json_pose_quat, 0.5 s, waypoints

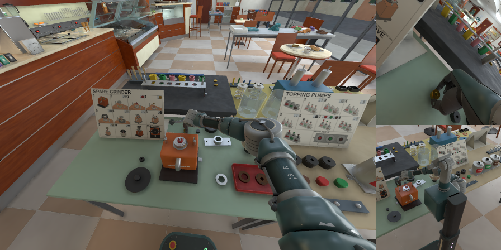R 682 76 15, -1 1 -100, 96 27 -1, 10, tips 15 29 124, 15 63 125, 6 44 72, -10 40 64, -21 39 58. Base. Head 6 46. Camera 135 7 634, 69 7 -72, 10 -99 0
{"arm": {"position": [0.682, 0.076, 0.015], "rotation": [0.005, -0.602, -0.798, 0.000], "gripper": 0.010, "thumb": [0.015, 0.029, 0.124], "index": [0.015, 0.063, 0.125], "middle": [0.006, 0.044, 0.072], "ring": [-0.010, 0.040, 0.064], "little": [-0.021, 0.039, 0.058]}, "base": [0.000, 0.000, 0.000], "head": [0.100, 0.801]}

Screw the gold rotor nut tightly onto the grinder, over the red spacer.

{"arm": {"position": [0.666, 0.076, 0.074], "rotation": [0.006, -0.518, -0.855, 0.000], "gripper": 0.000, "thumb": [0.017, 0.048, 0.119], "index": [0.019, 0.046, 0.119], "middle": [0.006, 0.044, 0.067], "ring": [-0.010, 0.040, 0.059], "little": [-0.021, 0.039, 0.054]}}
